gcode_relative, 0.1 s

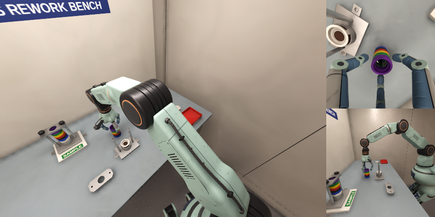R 555 259 939, 1 1 -100, 95 32 1, 63, tips 0 -40 146, 34 20 147, -34 20 147. Base. Camera 47 175 1515, 64 -31 -70, -43 -90 0

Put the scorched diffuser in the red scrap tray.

G91 G1 X-11.3 Y-3.5 Z10.5 A0.0 B0.0 C0.0 S64.1
